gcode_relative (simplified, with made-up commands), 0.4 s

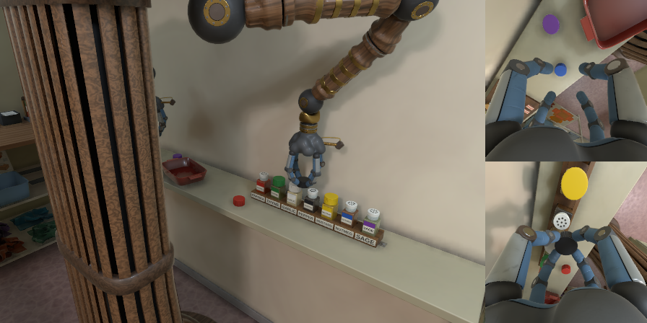R 486 -270 1015, -1 0 -100, -90 43 1, 40, tips 0 -30 178, 30 -1 178, 0 30 178, -31 0 178. L 441 560 1035, 1 0 -100, 0 -100 0, 75, tips 0 47 179, 47 0 179, 0 -47 179, -47 0 179. Base. Camera -485 -783 1531, 71 59 -39, 64 -77 1

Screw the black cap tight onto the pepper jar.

T1 G91 G1 X17.9 Y-25.6 Z-0.7 A0.1 B0.2 C24.5 S25.2
